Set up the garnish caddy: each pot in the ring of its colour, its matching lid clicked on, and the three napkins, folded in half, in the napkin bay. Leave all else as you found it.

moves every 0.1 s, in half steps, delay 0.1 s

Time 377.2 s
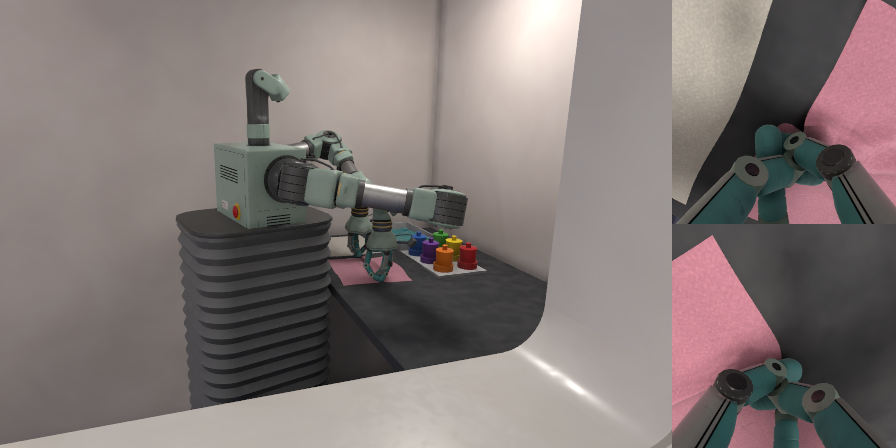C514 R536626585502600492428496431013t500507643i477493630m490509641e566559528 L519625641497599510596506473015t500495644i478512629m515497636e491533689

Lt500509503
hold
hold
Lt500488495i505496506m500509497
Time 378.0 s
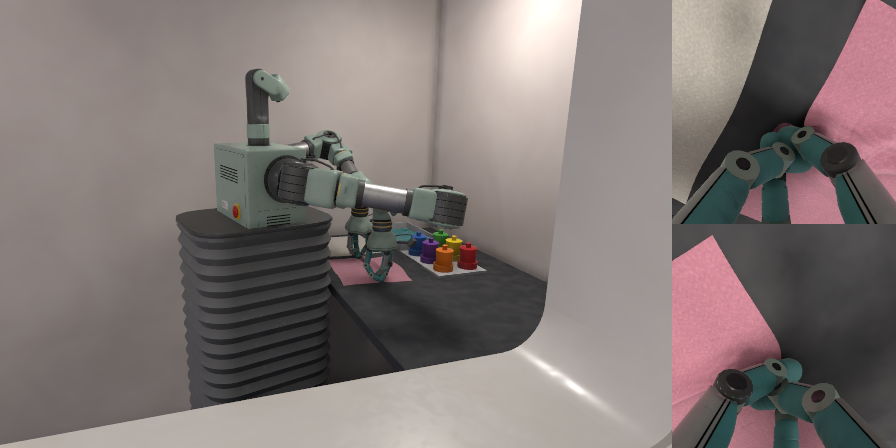C514 R536626585502600492428496431013t500507643i477493630m490509641e566559528 L520625641497599510596506473003t500501647i484508635m507493643e491533689

Lt500482488i500501500m506516491
Lt500484488m505515492
Lt500509503i526486518m481501511
hold
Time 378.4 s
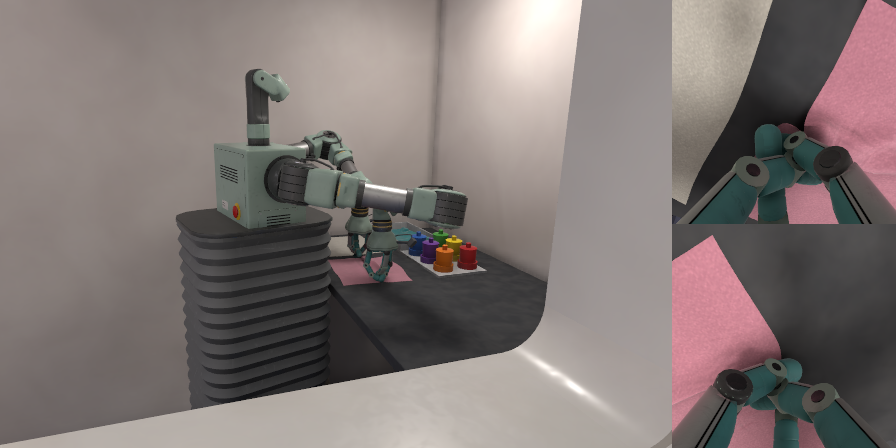C514 R536626585502600492428496431013t500507643i477493630m490509641e566559528 L519625641497599510596506473015t500495644i478512629m516497636e491533689

hold
hold
Lt500488496i505496507m500509498
Lt500480490i497502500m511514489
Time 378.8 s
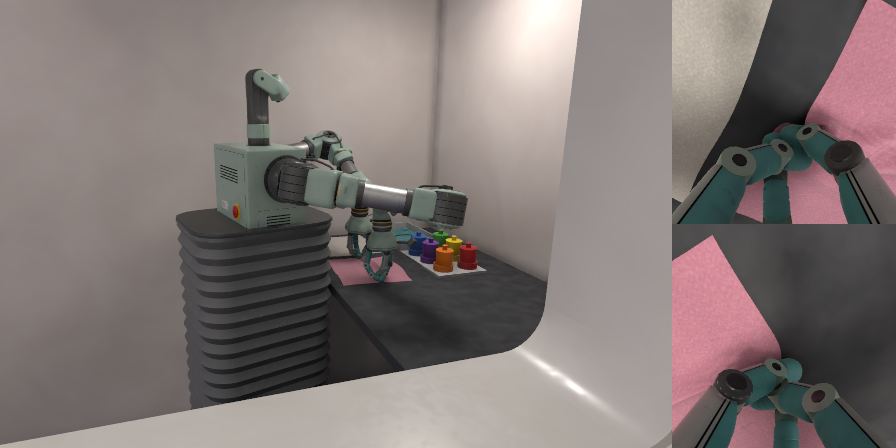C514 R536626585502600492428496431013t500507643i477493630m490509641e566559528 L519625641497599510596506473002t500505648i488507635m503494645e491533689

Lt500474484i489506492m519519480
Li490507491
Li494506493m515519483
Lt500482487i500502500m506516491
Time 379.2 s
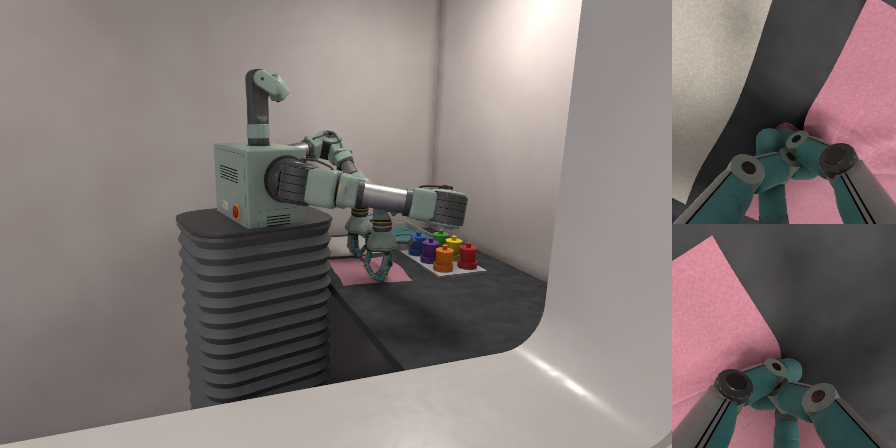C514 R536626585502600492428496431013t500507643i477493630m490509641e566559528 L520625641497599510596506473012t500497645i479511630m514496637e491533689

Lt500484488
Lt500509503i526486518m481501511
hold
hold
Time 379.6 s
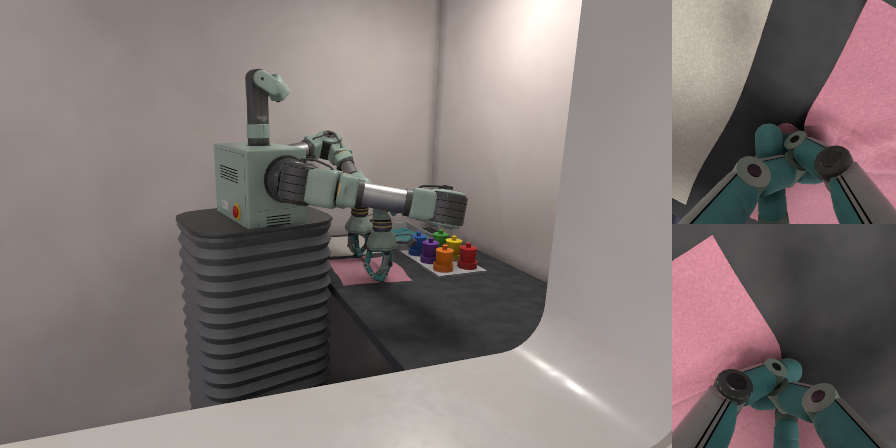C514 R536626585502600492428496431013t500507643i477493630m490509641e566559528 L519625641497599510596506473014t500496644i479512630m515497636e491533689

hold
Lt500487494i504497505m502510496
Lt500479489i495502498m512515488
Lt500474484i490506492m518519481
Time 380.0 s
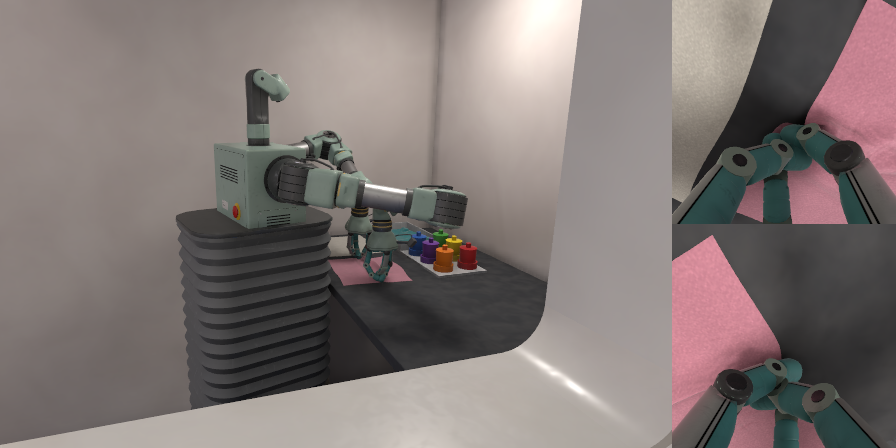C514 R536626585502600492428496431013t500507643i477493630m490509641e566559528 L519625641497599510596506473002t500505647i488507636m504494644e491533689

Li491506492
Lt500478485i495504495m513519484
Lt500483488i500501501m505515492
hold
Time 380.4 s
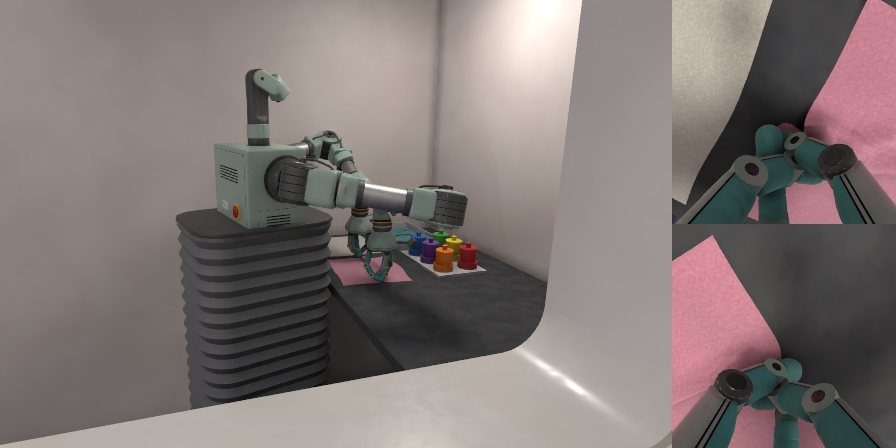C514 R536626585502600492428496431013t500507643i477493630m490508641e566559528 L519625641497599510596506473013t500496644i478512629m515497636e491533689

Lt500508502i525486518m482501510
hold
hold
Lt500501500
Lt500488495i506497506m502509497
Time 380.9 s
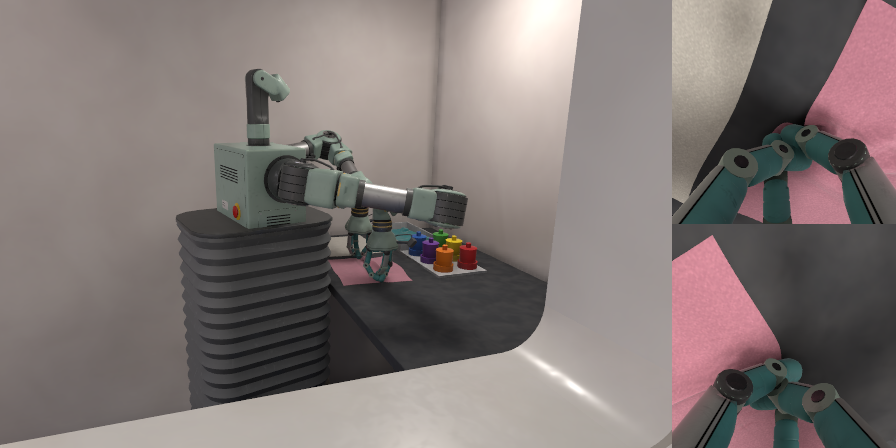C514 R536626585502600492428496431013t500507643i477493630m490508641e566559528 L519625641497599510596506473002t500506647i487507636m502493645e491533689

Lt500480490i497503499m513515489
Lt500475485i492506493m519518482
L496492501t500484490i500502499m511514488
L496484501t500506498i522490509m490503499
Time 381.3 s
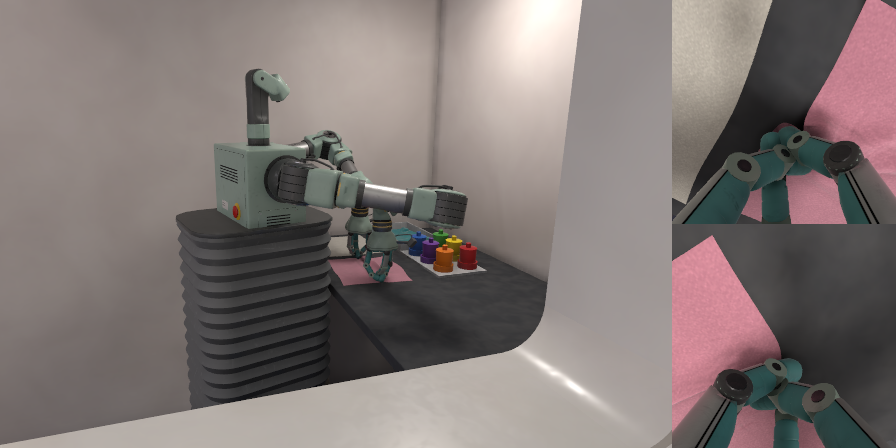C514 R536626585502600492428496431013t500507643i477493630m490509641e566559528 L520625641497599510596506473004t500502647i482507634m507493643e491533689

L498476500t500524501i537482513m472494504
L498472500t500527501i542478514m470493505
L498472500t500520500i534481511m476492503
L498472500i518489503m487496501
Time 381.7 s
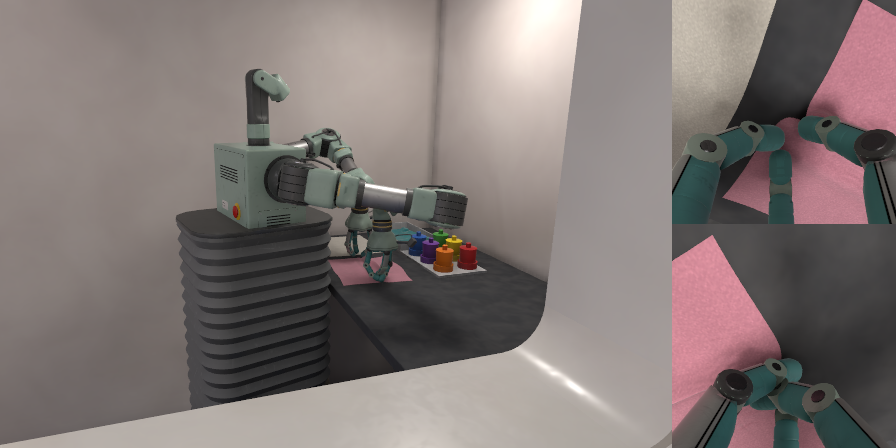C514 R536626585502600492428496431013t500507643i477493630m490508641e566559528 L520622641497599510596506473025t500524648i514492645m483488646e491531689

L498478500
hold
hold
hold
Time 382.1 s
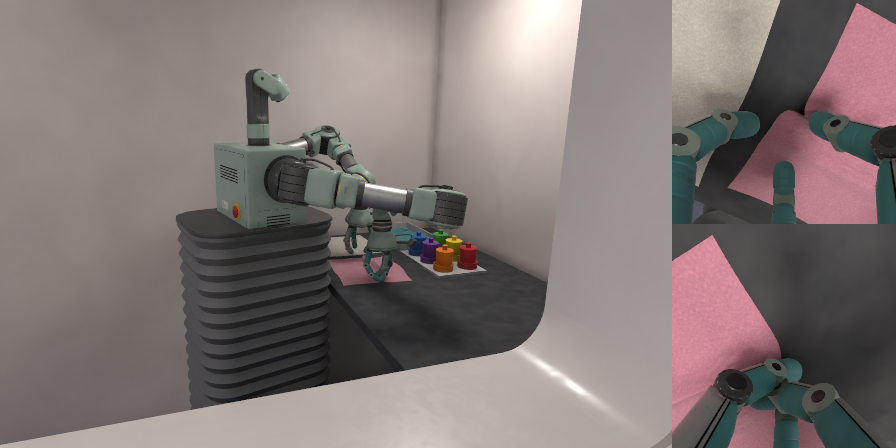C514 R536626585502600492428496431013t500507643i477493630m490509641e566559528 L520619641497599510596506473043t500530647i525485646m474485647e490528689

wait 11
R498490500
R498482500
R498476500
R496474501
R496474501
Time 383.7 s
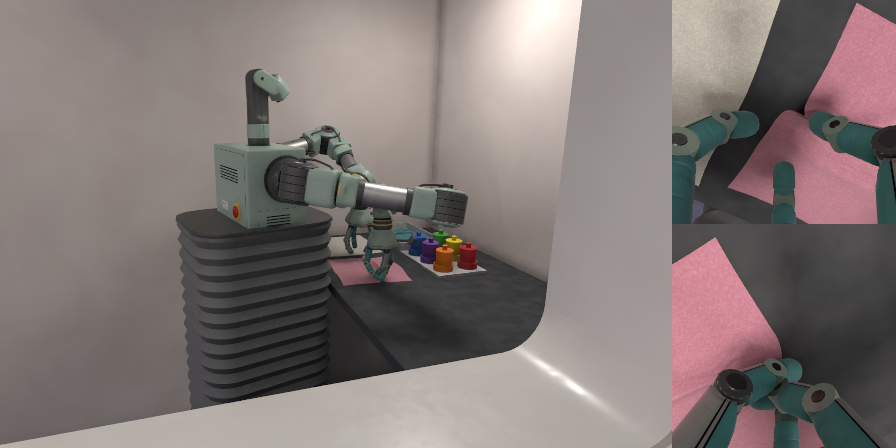C514 R536624585502600492428496431013t500507643i477493630m490508641e566558528 L520619641497599510596506473043t500530647i526485646m474485647e490528689

R496474501
hold
R498488500t500510491i505497500
Rt500504495i510500505m503496498
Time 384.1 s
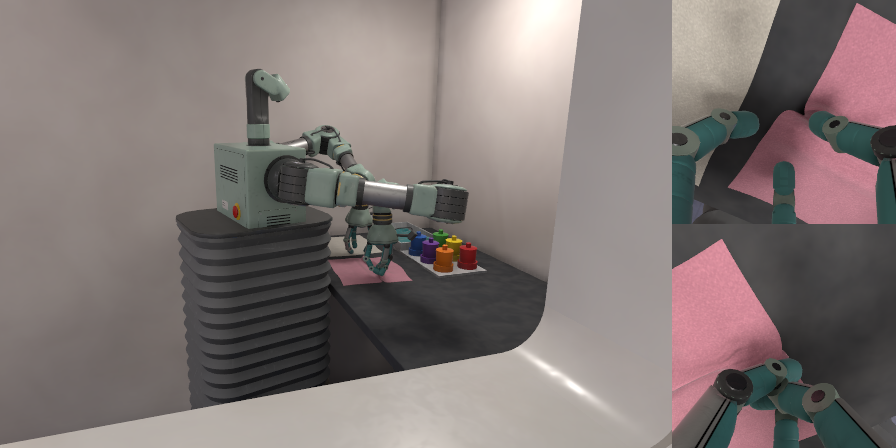C514 R536620585502600492428496431013t500507643i477493630m490508641e566555528 L520619641497599510596506473043t500530647i526485646m474485647e490528689

Rt500498499i517504511m495501502
Rt500492503i522508516m488505505
Ri520508514
Rt500493502i520508513m491505503
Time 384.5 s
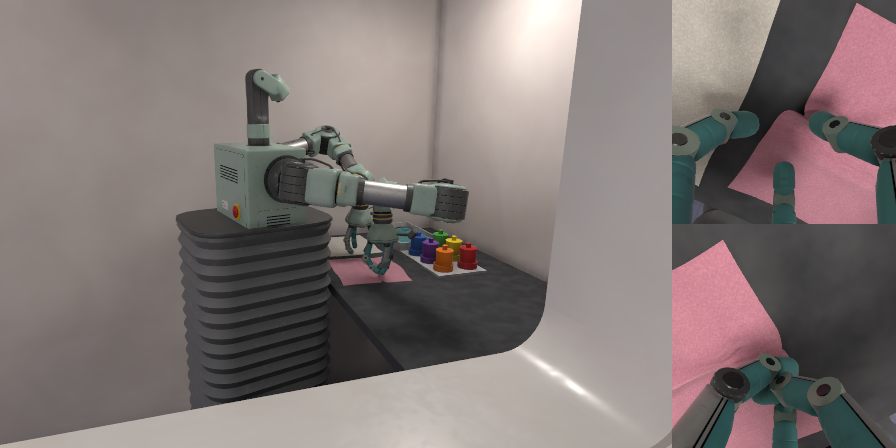C514 R536620585502600492428496431009t500502644i483493633m485509642e566555528 L520619641497599510596506473043t500530647i526485646m474485647e490528689

Rt500487502i527513512m493504502
Rt500474502i538519511m492504501
Rt500472500i540520510m493504501
Rt500480499
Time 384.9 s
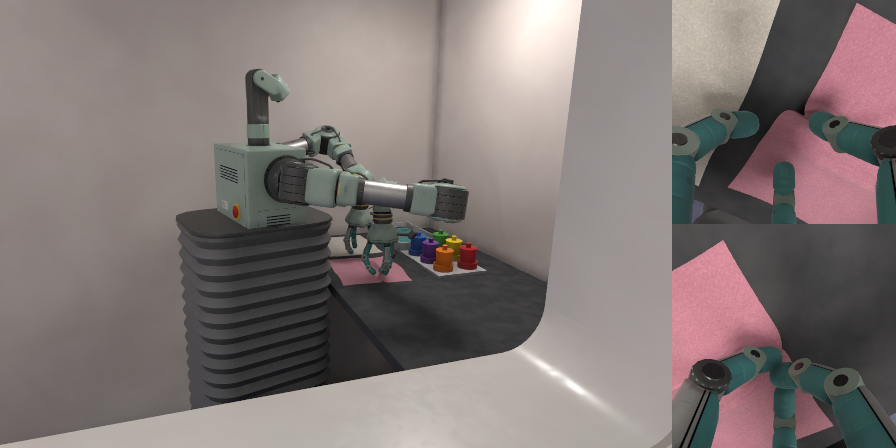C514 R536620585502600492428496431016t500486648i503504644m475515646e566555528 L520619641497599510596506473043t500530647i526485646m474485647e490528689

hold
hold
Ri502501500
Rm500499501
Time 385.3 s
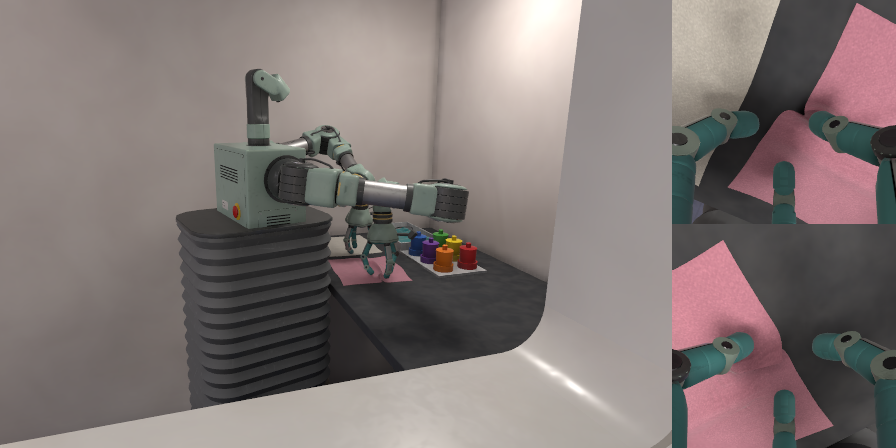C514 R536620585502600492428496431052t500466647i528517647m470518646e566555528 L520619641497599510596506473043t500530647i526485646m474485647e490528689

Rm500499500
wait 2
R493498497502504500500t500503499i497498499m503499499 L498500502496504499500
R491498493506508501500t500510498i488493496m511494497 L498502502492508497500
R486502490510514502500t500503500i497498499m503499500 L499508506487514496500
R484504488512518502500t500509498i488493496m511493497 L499512506483516494500
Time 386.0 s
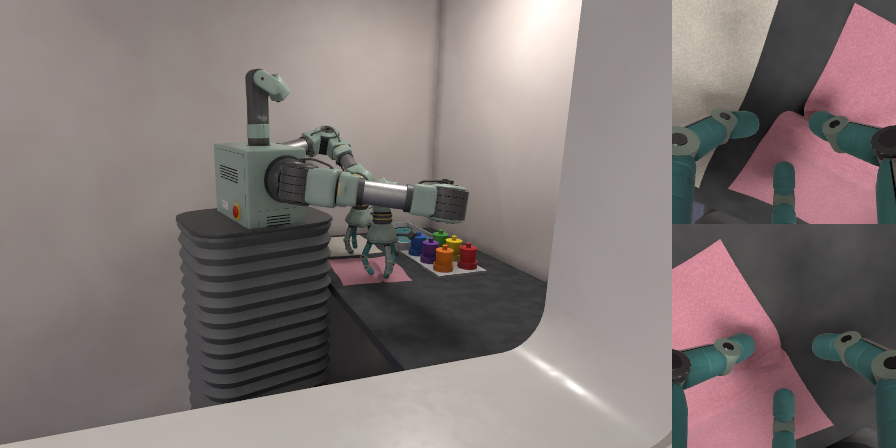C514 R536620585502600493427497432045t500469646i526515646m473515646e566556527 L520619641497600508596505471043t500530647i526485646m474485647e489529690

R487512492510514502500t500498501i504502502m497502502 L499518506487514496500
R491516495506508501500 L498520502
R496518499 L498518500
R498514498 L498514500
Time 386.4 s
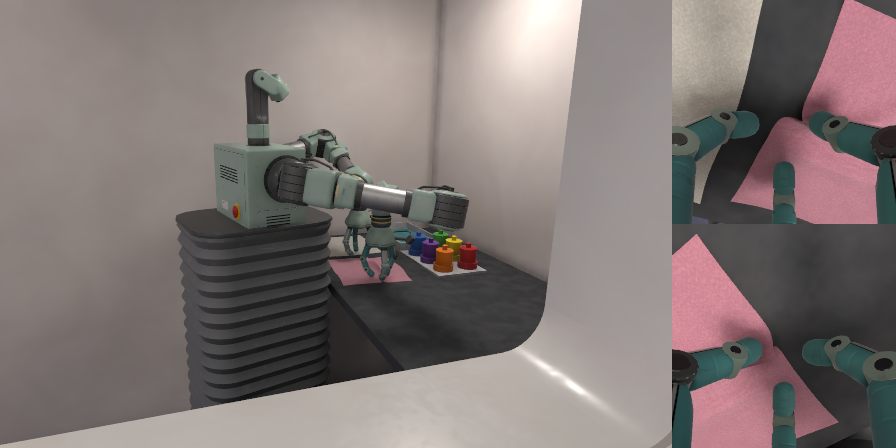C514 R534622583500600499422500438038t500472646i523513646m477513646e565559522 L520622642500600501593501463043t500530647i526485646m474485647e486532695

R498508500 L498508500
Lt500502500
hold
Lt500503501
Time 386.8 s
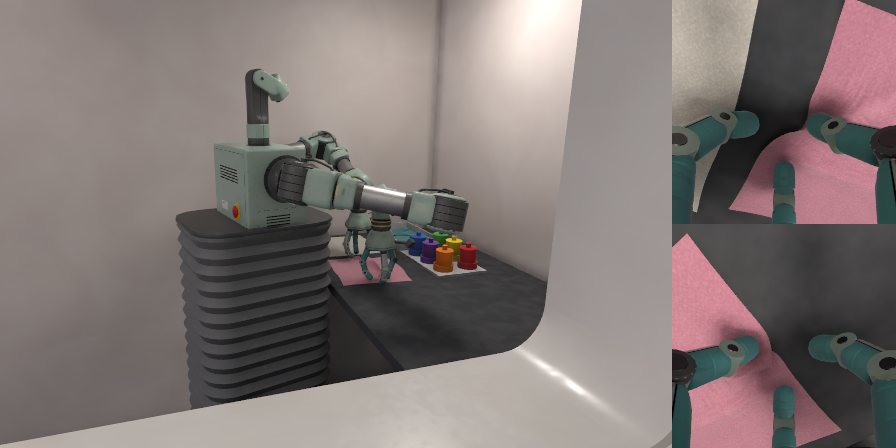C514 R534624583500600499422500438043t500470647i526515647m474515647e565560522 L520623642500600501593500463042t500528646i526485646m474485647e487533695

Lt500503501
Lt500504501
Lt500504502
Lt500504502
Lt500504502
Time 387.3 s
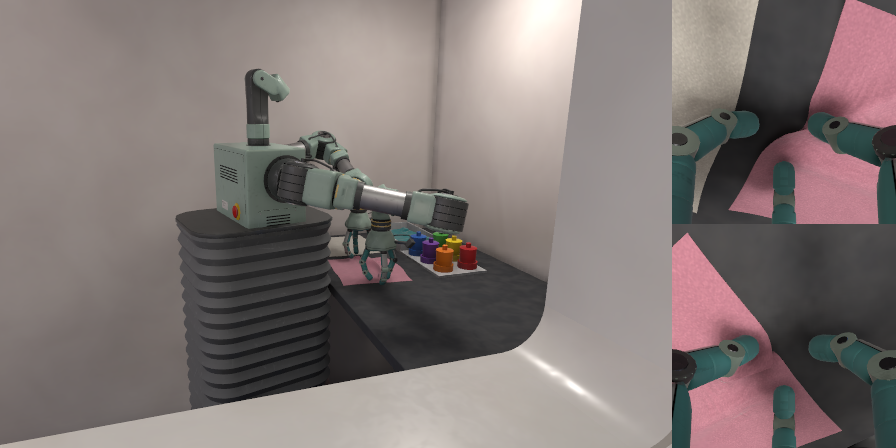C514 R534624583500600499422500438043t500470647i526515647m474515647e565560522 L520623642500600501593500463043t500529646i526485646m474485647e487533695

R498500500
R498504500 Lt500505502
hold
R498504498
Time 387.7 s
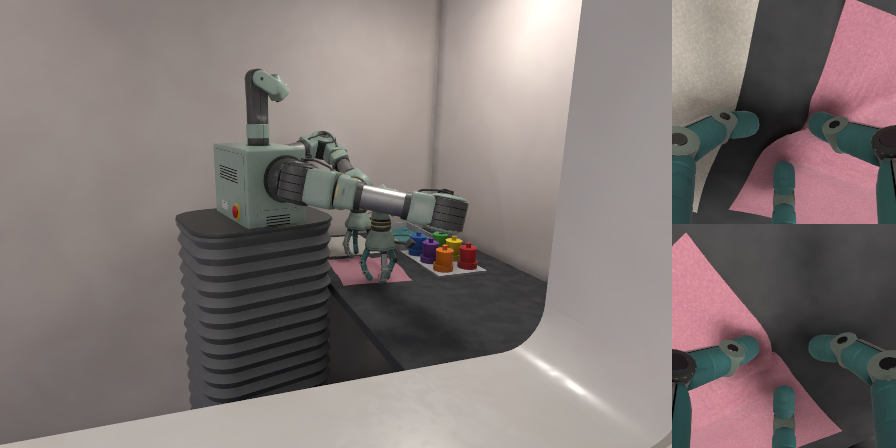C514 R534624583501600499422500438043t500470647i526515647m474515647e565561522 L520623642501600501593500463043t500529646i526485646m474485647e486533695

R498504498
R498504498
R498504500
R498504500
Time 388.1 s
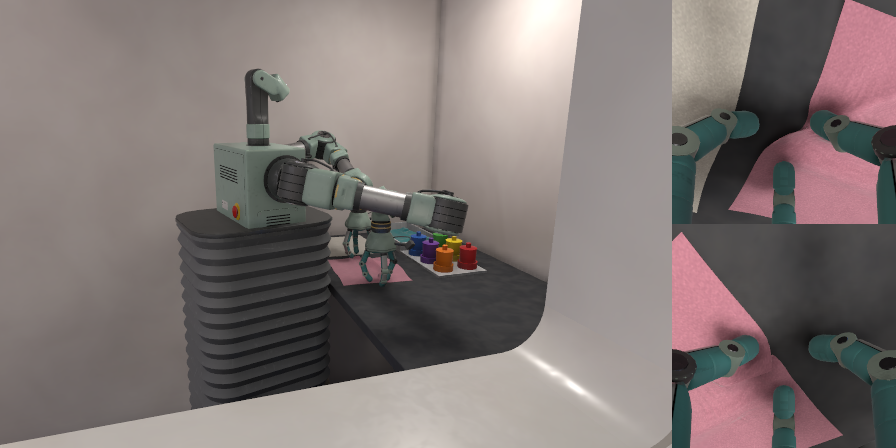C514 R534625583500600499422500438043t500470647i526515647m474515647e564561521 L520623642501600501593500463044t500531647i526485646m474485647e486533695

hold
R498502500 Lt500499499
L498500500t500498499
hold
Lt500498499
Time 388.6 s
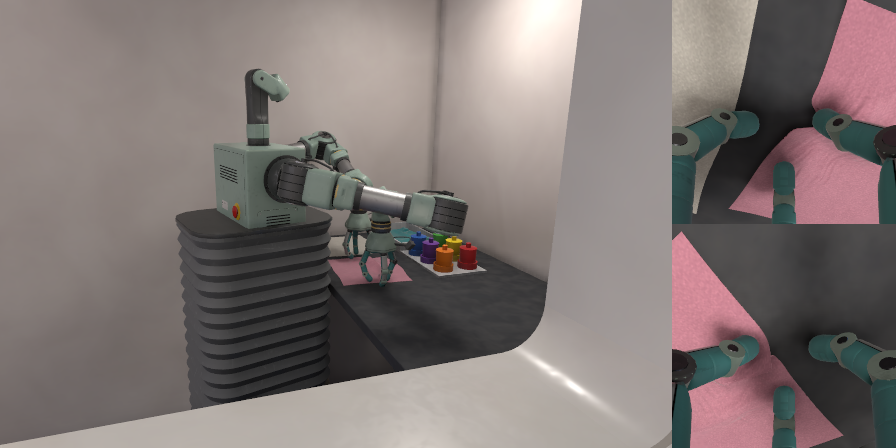C514 R534625583500600499422500438043t500470646i526515647m474515646e564561521 L520624642500600501593500463045t500533647i526485646m474485647e487534695

Lt500498499
Lt500498499
Lt500498500
Rt500499501
hold
L498500500
L498502500
Rt500498500m499499501 L498504500t500501500
hold
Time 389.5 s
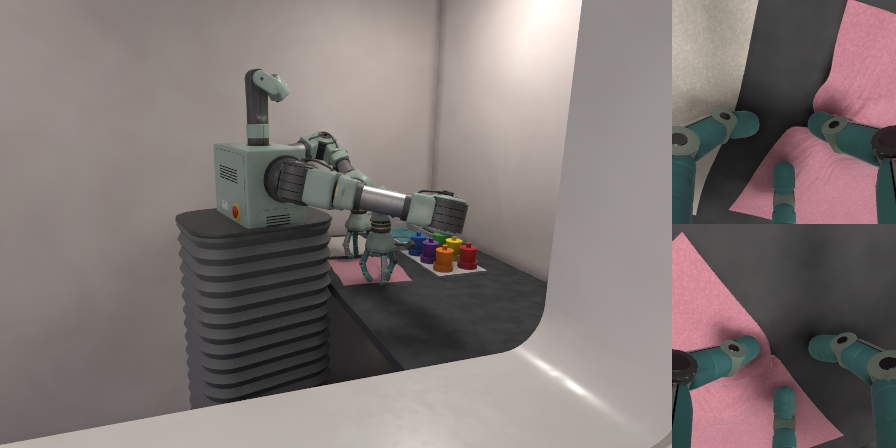C514 R534625583501600499422500438043t500471647i526515647m474515646e564561521 L520624642500600501593501463043t500529646i526485646m474485647e487534695

hold
hold
L498502500
hold
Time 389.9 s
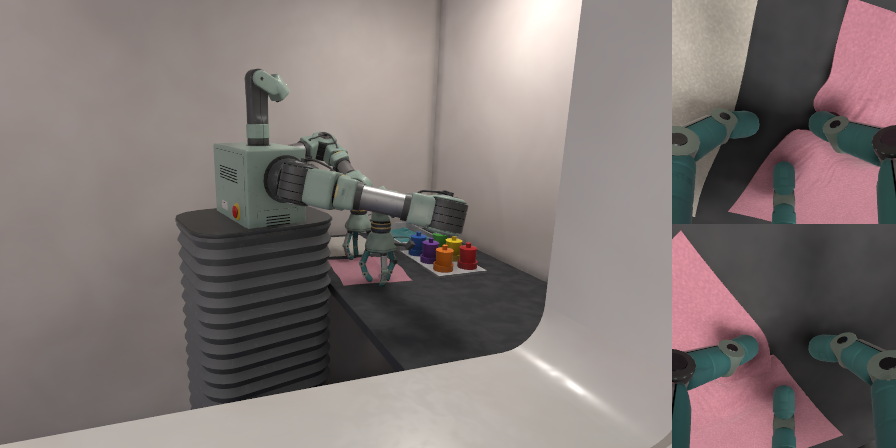C514 R534625583500600499422500438043t500470647i526515647m474515646e564561521 L520625642500600501593501463043t500530646i526485646m474485647e487534695

L498502500
L498502500
hold
L498504500
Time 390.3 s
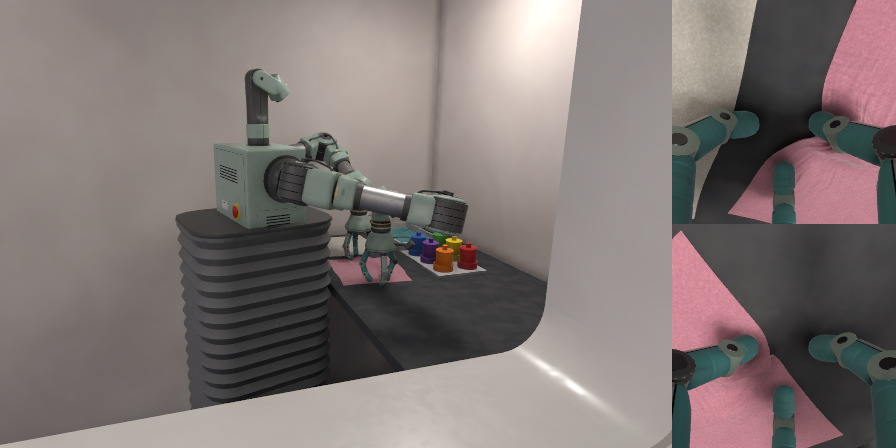C514 R534625583500600499422500438043t500470647i526515647m474515646e564561521 L520625642500600501593501463043t500530646i526485646m474485646e487535695

hold
Rm498500501
hold
Rm498501501 Lt500501501m499500501
L496502501500500500500
hold
L498496500
L498494500
L498486500
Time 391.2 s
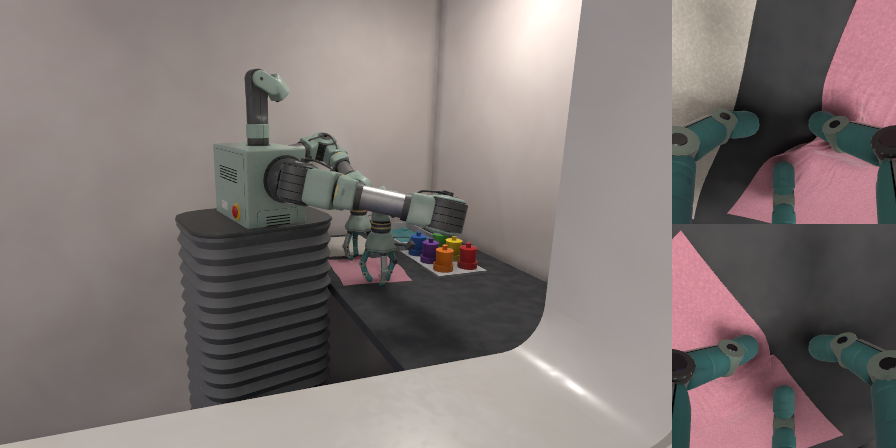C514 R534625583500600499422500438043t500470646i526515647m474515646e564561521 L520625642500600501593500463043t500530647i526485646m474485646e487535695

L498476498
L497470494500502500500
L500470488500504500500
L504476483500506500500
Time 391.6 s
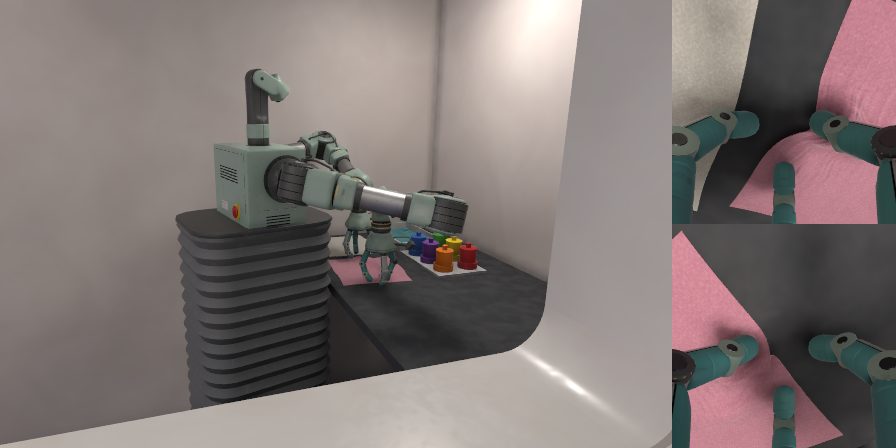C514 R534625583500600499422500438043t500470646i526515647m474515646e564561521 L520623642500600501593501463044t500530647i526485646m474485647e487533695

Rt500500501 L504482483500508500500
L502490486
Rm497501501 L501494492
hold
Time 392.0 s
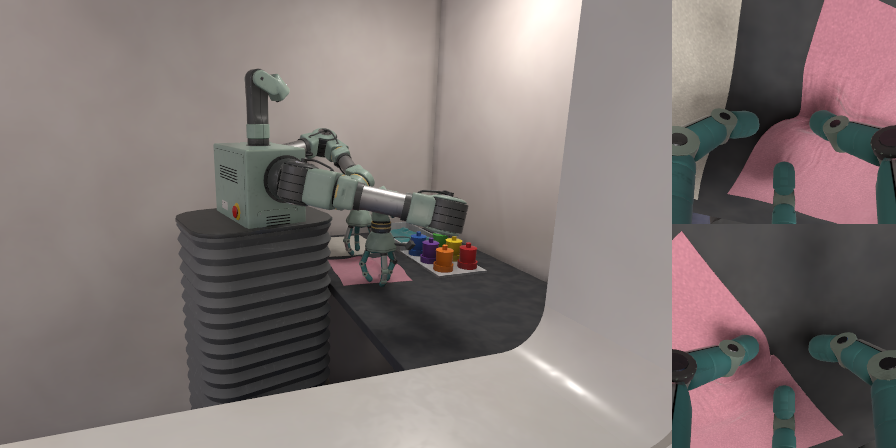C514 R534625583500600499422500438043t500470647i526515647m474515647e564561521 L521620639500600501591501459044t500530647i526485646m474485647e488531693

Rt500499500
hold
Rt500498500
Rm497500501 Lt500503500i504498501m497498500
Lt500510500i509495501m492495500
hold
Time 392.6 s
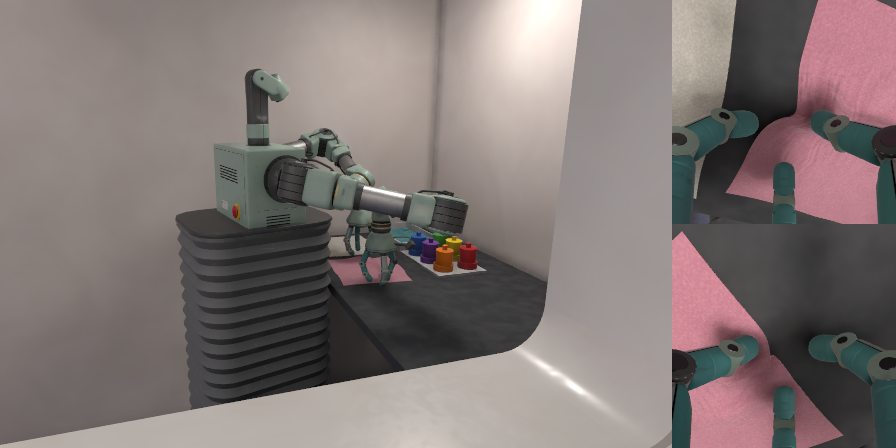C514 R534625583500600499422500438043t500470647i526515647m474515646e564561521 L521619639500600501591501459047t500532647i527484647m472484647e488531692

hold
Lt500502499
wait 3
L496500503500502500500t500497500i498501499m502501499
L496504503t500496499i494504498m506504498
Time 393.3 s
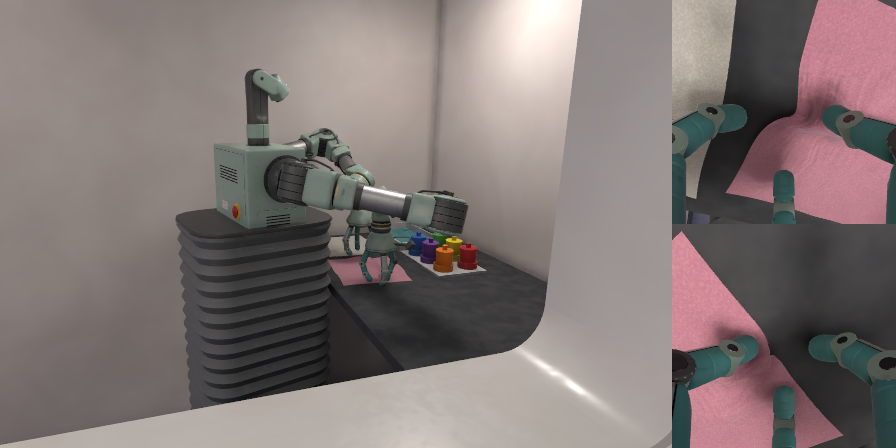C514 R534625583500600499422500438043t500470647i526515647m474515646e564561521 L521619639500600501591501459063t500540646i534480647m466480647e488531692

Rm497500502 L497510505500506500500t500497501i498501500m502501500
L497514507500506500500t500496500i494504499m506504499
L497516507500508500500t500500501i501499501m499499501
L497514507t500501500
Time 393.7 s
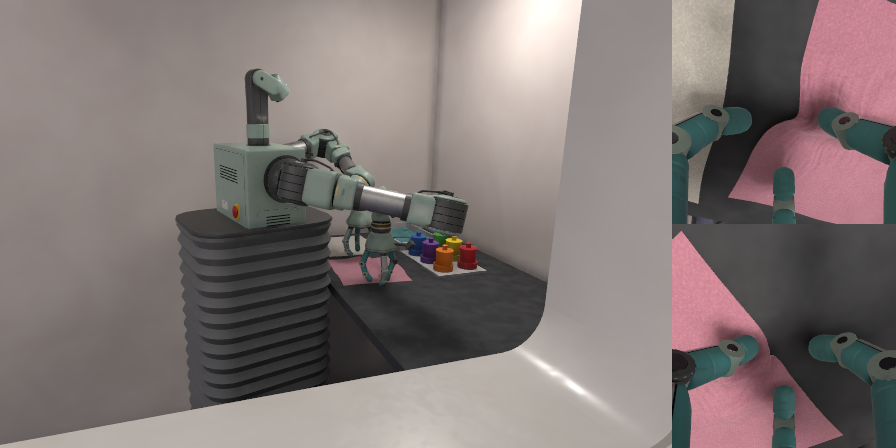C514 R534625583500600499422500438043t500470647i526515647m474515647e564561521 L521621639499600501590501457055t500536647i531482646m469482646e488532693

L497512507500506498500
L499510504i502499500
L499506504500504500500
L498502502
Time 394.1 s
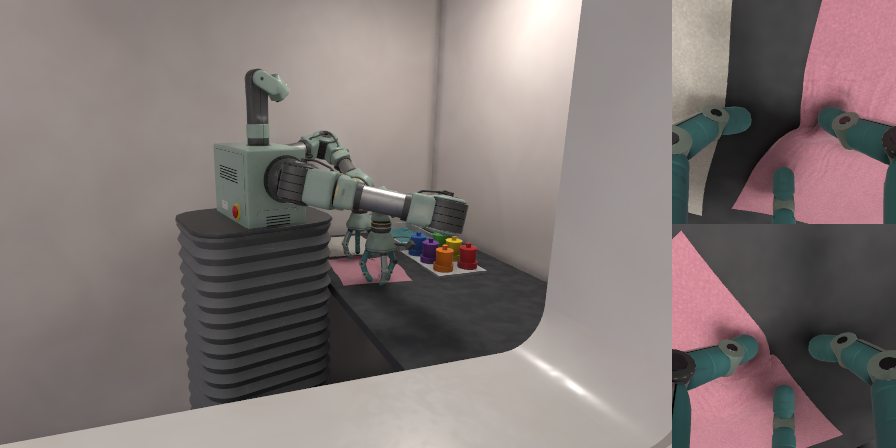C514 R534625583500600499422500438044t500470647i526515647m474515647e564561521 L521623640500600501589500454057t500537647i531482647m469482647e488533693

Rm496501501
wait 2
R498502500
L496502501
L498504500
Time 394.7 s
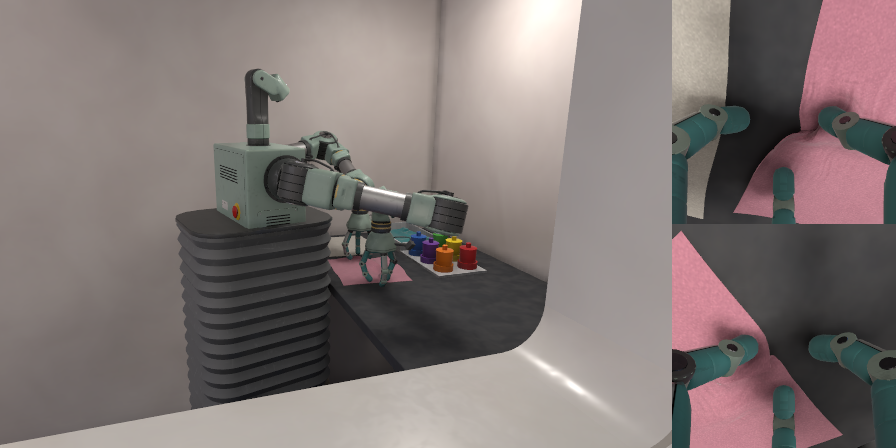C514 R534625583500600499422500438044t500470647i526515647m474515647e564561521 L521624640499600501588501453058t500537647i532481647m469482647e488533693

Rt500499500 L498506500
Rt500500501 L498506500
Rt500500501
Rm496501501 L496504499
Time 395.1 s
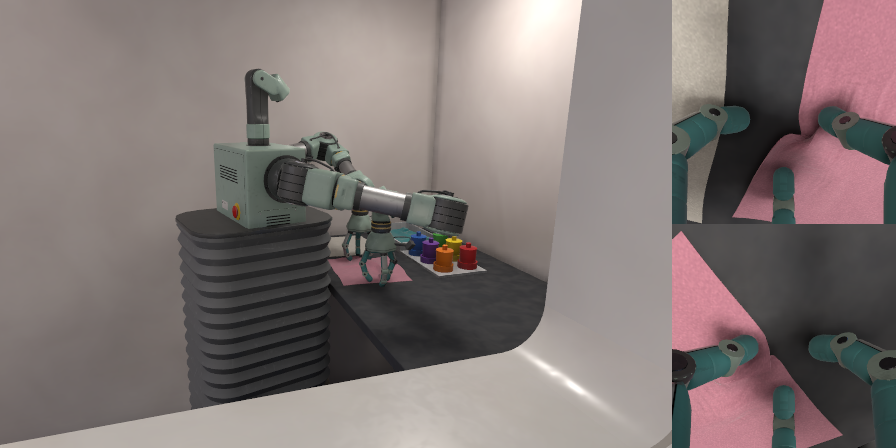C514 R534625583500600499422500438043t500470647i526515647m474515647e564561521 L521625640499600501588501453058t500537647i532481647m469482647e488534693

Rt500499500m496501501 L496506499
Lm499500500
L498504500
hold
Rt500499500 L496502501
hold
Lm498500500
L496502501500500500500m498500501
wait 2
R498502502t500505500i496497500m503498501 L498504498t500495500i496502500m503503500
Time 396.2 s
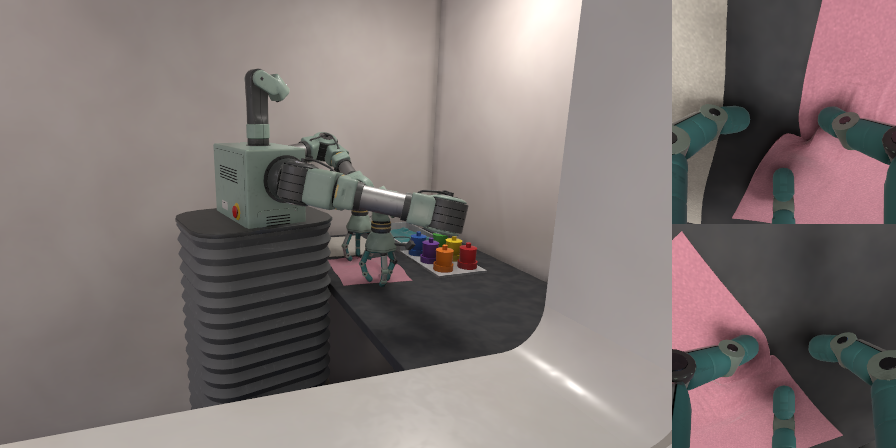C514 R534625583500600499422500438044t500470647i526515647m474515646e564561521 L521625640500600501588500453058t500537646i532481647m469482646e488535693

Rm504498500 L497504496m504503500
R497502505t500505500i495497500 Li496503500
R499502504t500505500i495498500m505497500 L497504494t500495500i496503500
R499502504t500505500i495498500 Lt500495500i496502500m503504500
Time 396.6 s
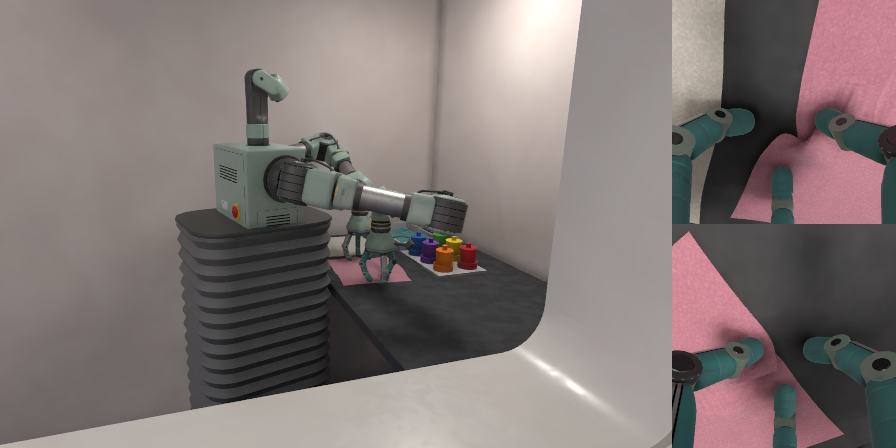C514 R534625584500600499422500438036t500474647i522512647m476515647e564561522 L521625640500600500588500453052t500534647i528484647m470481646e488535693

R499502504t500505500i495497500m501498500 L497504494t500495500i496502500m503504500
R499502504t500506500i495497500m499498500 Lt500494500i496502500m503504500
R499502504t500506500i495497500 L495504495t500494500i496502500m503504500
R499502504t500506500i495497500 L495504495t500499500i496502500m503504500
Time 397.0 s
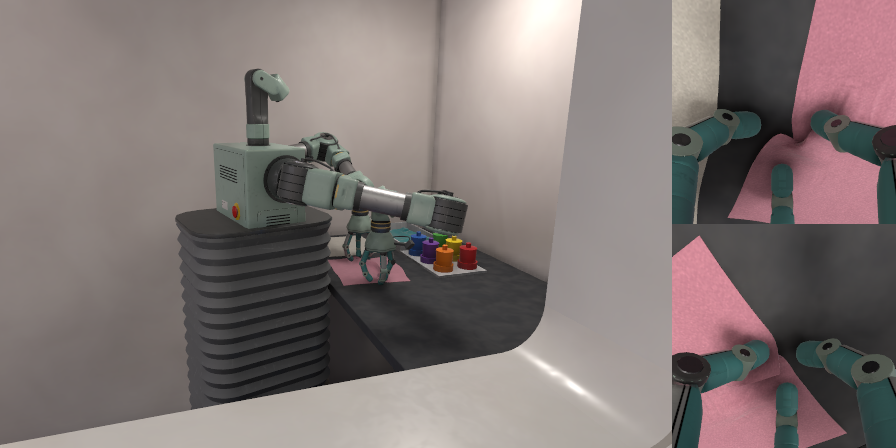C514 R534625585500600499422500438028t500479647i516509647m478515647e565561522 L522625639500600500588500453044t500531647i524486647m473483647e489535693

R497504505t500501500i495497500 L493504493i496502500m504503500
R495504505i495497500 L493504493i496503500m504503500
R493504505i495497500 L495504493i496503500m504503500
R495506505i495497500 Li496503500m503504500
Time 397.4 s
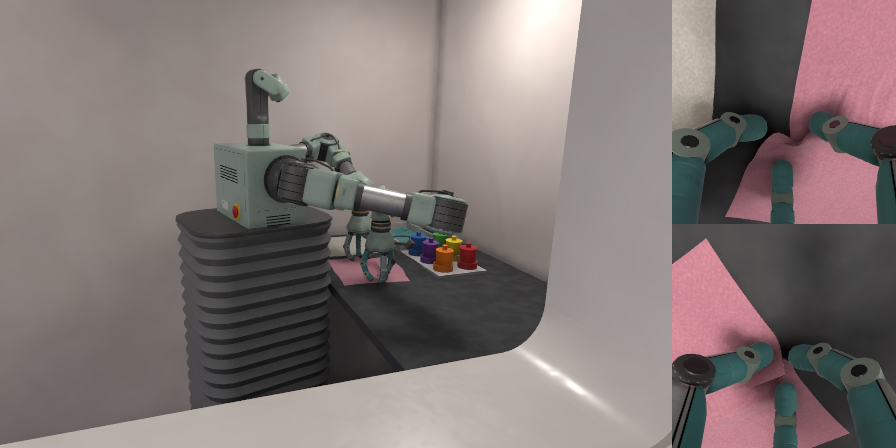C514 R534625585501600499421500438021t500482647i510506647m478514646e565561523 L521625639500600501588500453037t500530647i519489647m477485647e489535692

Ri495497500 L497504494i496502500m503504500
R496508503i494497499 L497504494i495502500m503505500
Ri494497499 L497506494i495502500m503505500
Ri493496499 Li495503500m503505500
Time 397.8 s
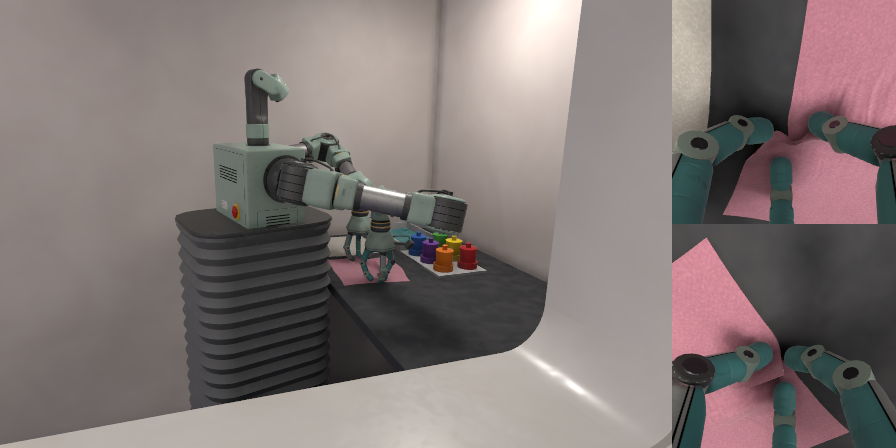C514 R534625585501600499421500438020t500481647i508504648m478513647e565561524 L521625638500600501588501453031t500529647i515491647m480486647e490535692

L500508498i495503500m503505500
Ri493496499 L500510498i495503500m499503500
Rt500505498i492496496m505497498 Li495503500
Rt500511495i485492490m513492494 Li494503499
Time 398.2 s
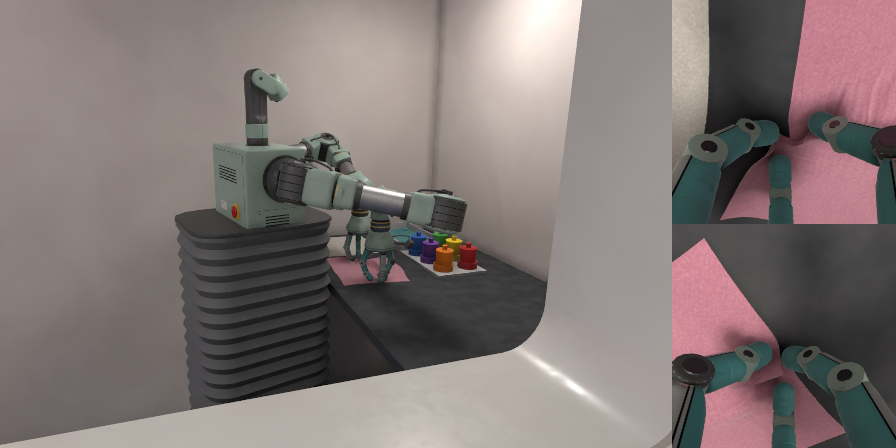C514 R534625585501600498421500438019t500481647i507503649m477513647e565561524 L521625637500600501588501453028t500529647i511493647m482486647e490535692

Rt500517492i478488483m520489490
Rt500515493i481490485m518490491 Li494504499
Rt500512494i484489487m511494495
Li494504499
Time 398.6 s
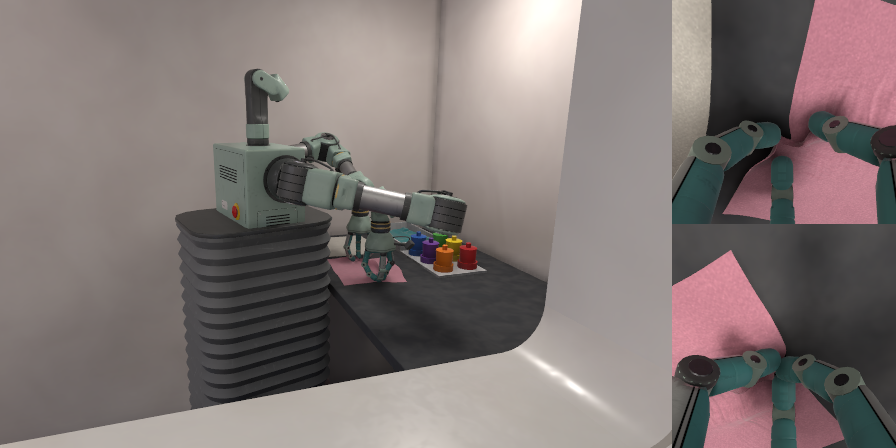C514 R534626586501600499422500438002t500489644i498502644m489506642e565562524 L521625638500600501588501453027t500529647i509494648m480487647e490535691

Rt500511494i485488487 Li494505499
Lm500501500
L497512494i494505499
Li494505499
Li493506499
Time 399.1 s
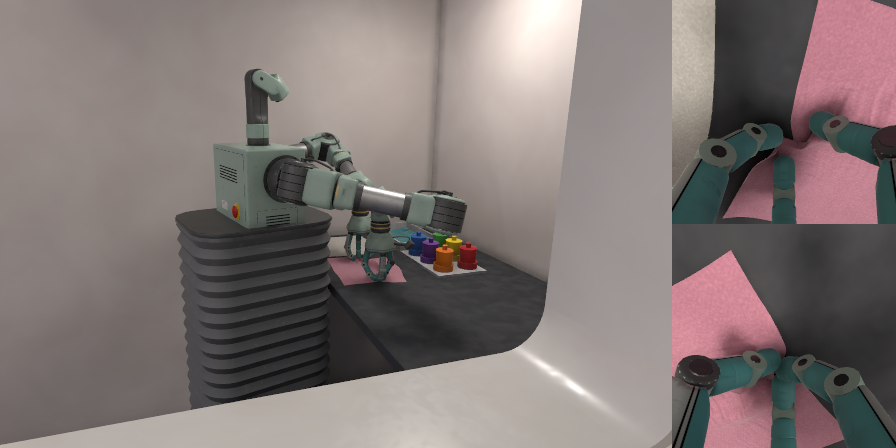C514 R534626586501600499421500438002t500488644i498502644m488506642e565562524 L521625638500600502588501453026t500530647i507494648m480488647e490535691

Lt500495499i493506496m505503498
Lt500489496i486510489m513507494
Lt500483494i478514483m520511490
Lt500485494i481512485m518510490
